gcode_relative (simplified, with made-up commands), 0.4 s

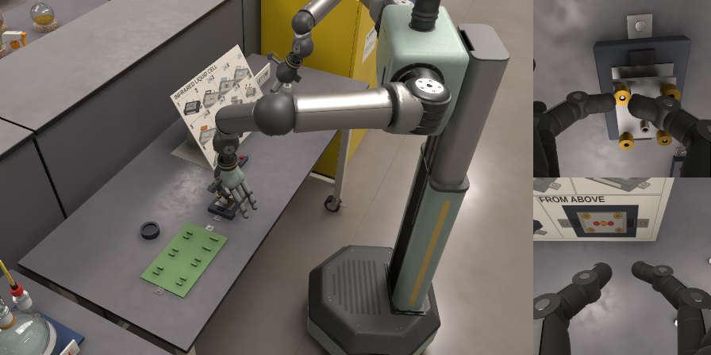R 452 -374 142, 42 -16 -89, -36 -93 0, 17, tips 0 -18 145, 23 103 129, 0 16 146, -23 102 130. L 560 129 52, 0 -1 -100, 85 -53 0, 9, tips 0 14 129, 23 -79 145, 0 -13 131, -23 -79 145. Base. Camera 368 1210 1146, 5 -74 -67, -100 -7 0

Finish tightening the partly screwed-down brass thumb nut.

T1 G91 G1 X0.0 Y0.0 Z0.0 A0.0 B0.0 C0.0 S17.0
T2 G91 G1 X-0.3 Y0.2 Z0.1 A0.1 B-0.2 C-18.0 S0.0
